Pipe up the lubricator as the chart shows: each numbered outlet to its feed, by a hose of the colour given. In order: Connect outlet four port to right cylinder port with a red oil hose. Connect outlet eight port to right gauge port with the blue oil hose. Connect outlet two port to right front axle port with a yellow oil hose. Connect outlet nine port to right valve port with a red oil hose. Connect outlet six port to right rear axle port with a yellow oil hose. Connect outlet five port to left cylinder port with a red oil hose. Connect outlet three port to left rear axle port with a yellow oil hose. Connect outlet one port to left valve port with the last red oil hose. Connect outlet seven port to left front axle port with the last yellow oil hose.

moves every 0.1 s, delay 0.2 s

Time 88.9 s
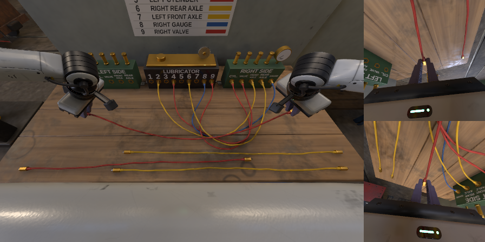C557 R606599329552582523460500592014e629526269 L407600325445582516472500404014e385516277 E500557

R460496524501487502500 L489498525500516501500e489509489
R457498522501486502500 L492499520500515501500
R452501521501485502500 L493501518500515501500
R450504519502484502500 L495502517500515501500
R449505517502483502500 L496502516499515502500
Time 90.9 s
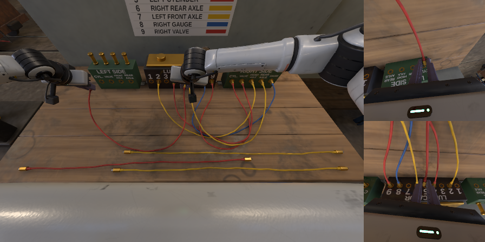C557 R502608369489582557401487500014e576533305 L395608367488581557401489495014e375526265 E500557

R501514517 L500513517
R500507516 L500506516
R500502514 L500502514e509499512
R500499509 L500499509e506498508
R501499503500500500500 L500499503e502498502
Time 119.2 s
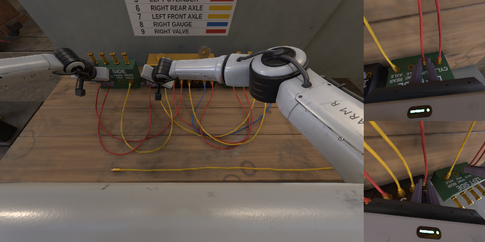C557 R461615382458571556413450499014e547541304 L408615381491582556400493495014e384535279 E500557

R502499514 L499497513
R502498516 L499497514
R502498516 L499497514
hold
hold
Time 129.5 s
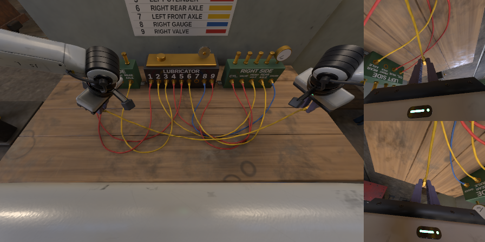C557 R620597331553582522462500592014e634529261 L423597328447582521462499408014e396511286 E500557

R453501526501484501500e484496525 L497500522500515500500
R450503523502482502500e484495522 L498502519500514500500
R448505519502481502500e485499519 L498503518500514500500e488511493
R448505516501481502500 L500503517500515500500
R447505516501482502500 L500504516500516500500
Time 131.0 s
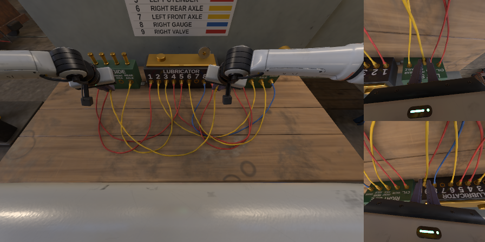C557 R535604364502582557402491516014e600531297 L421604361485582556403498477014e382521274 E500557

R477516517501491502500 L501516518500512500500
R489519517 L501520520500508500500e506515510
R497519518 L501519520500504500500e508517512
R500515518 L500515519e509511511
R501508517e491502503 L500507518e511504512
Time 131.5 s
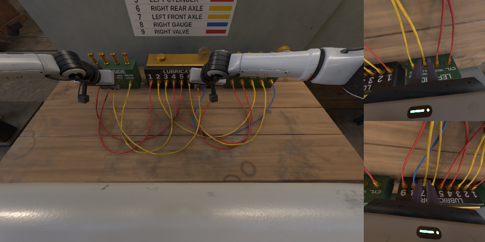C557 R521612373490582557401489499014e591537301 L421612371497582557400498498014e384527278 E500557

R501503515 L500502515
R500499510 L500500509
hold
L500499500
hold
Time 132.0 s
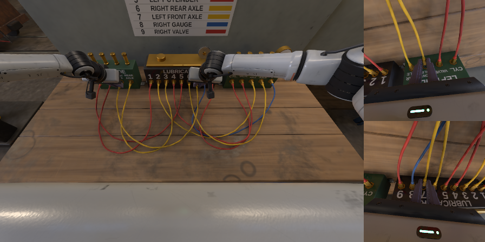C557 R521615380490582557401489499014e587538302 L421615378497582557400498498014e388528282 E500557

hold
hold
R500500502 L500500503
R501500504500499499500 L499499506501499501500
R500500506 L500499507
R500500507 L500499507
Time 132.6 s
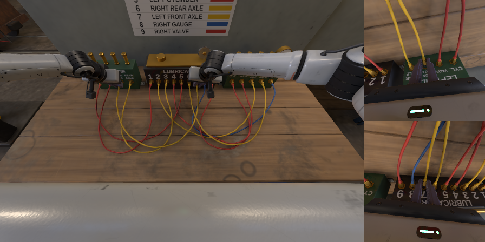C557 R521615381490582557401489499014e587538302 L421615379497582557400498498014e388528283 E500557

R500499507 L500500506
R500499508 L500499508
R500499510 L500499510
R500499512 L499499512
R500499513 L499498513
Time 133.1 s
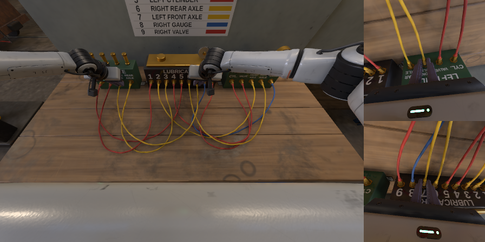C557 R521615384491582556401490498014e585538303 L421615382496582557400497497014e390529285 E500557

R500498515 L499498515
hold
hold
R501498507 L500498507
R501499504 L500499504
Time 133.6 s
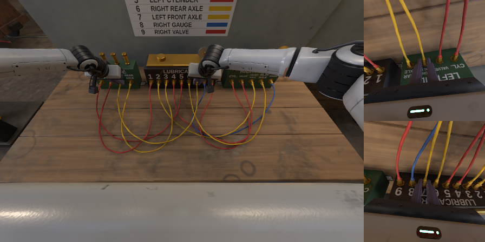C557 R521615386491583555401490498014e583538304 L421615384496583555400497497014e392529287 E500557

R501500500 L500500500
R500501498 L500501498
R500501497 L500501497
hold
hold
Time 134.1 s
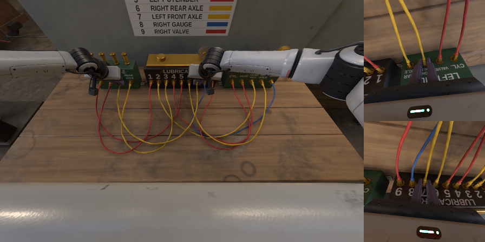C557 R521615384490581557401490498014e585538303 L421615383496581558400497497014e390529284 E500557

R501501497500500500510 L500501498499500500510
hold
hold
hold
hold
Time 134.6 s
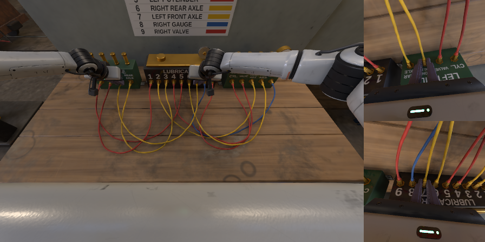C557 R521615384490581558401489498022e585539302 L421615383496581558400497497018e390529284 E500557

hold
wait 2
R501490493 L500490493
R502479486 L501479485
R507469479 L499469478
R512465476499500499500 L496464475
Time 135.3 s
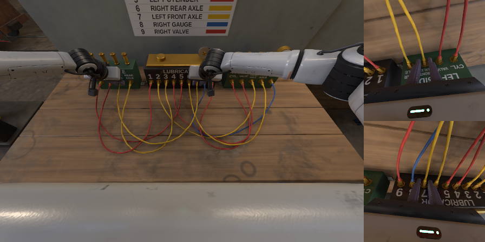C557 R521614382490581557401490498024e587537302 L421614381496582557400497497024e389528283 E500557

R518463475499500498500 L494463475500500499500
R521463475499500497500 L492463475
R522463475500500497500 L491463475499501499500
R522464475500500497500 L491463475e485489472
R523464475499500497500 L492464475
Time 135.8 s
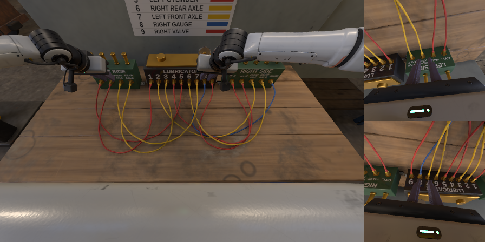C557 R530593369492581558400493498024e602524295 L418593367497581558400498497024e377520267 E500557

R523463475499500497500 L491464475500500499500
R522464476499500497500 L491465475
R520467477499500497500 L492466476499500499500
R517473482499500497500 L494473481
R512481487 L495481487
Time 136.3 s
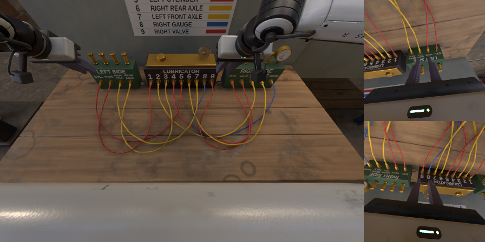C557 R541575357496581558400497497024e612516287 L414575354498581558400499498024e371519254 E500557

R506490494 L497490494
R502498498
R500500500500501499500
R500500500
R500500500500500500500
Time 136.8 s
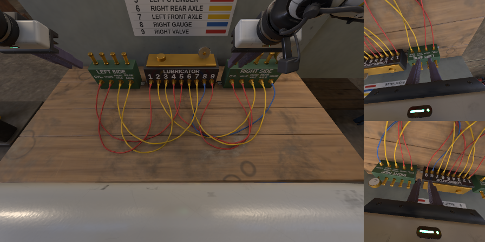C557 R546566351498582557400500497024e617513282 L412566348499582558400500498024e369519249 E500557

hold
hold
hold
hold
hold
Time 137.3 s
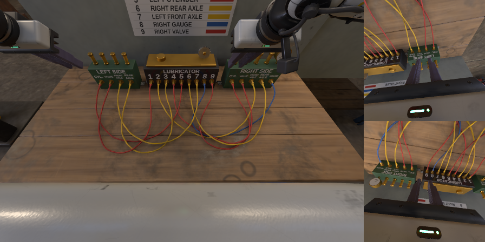C557 R546566351499582557400500498024e616513282 L412566348499582557400500498024e369519249 E500557

hold
hold
hold
hold
hold
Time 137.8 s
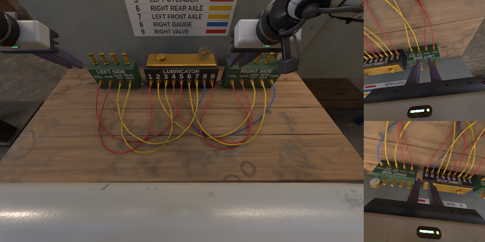C557 R546566351499582557400500498024e616513282 L412566348499582557400500498024e369519249 E500557

hold
hold
hold
hold
hold
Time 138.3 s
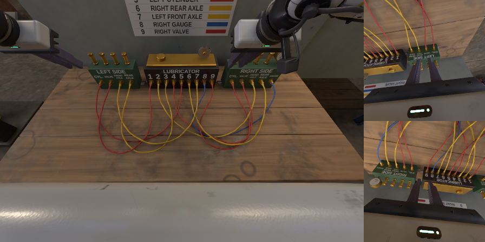C557 R546566351499582557400500498024e616513282 L412566348499582557400500498024e369519249 E500557

done
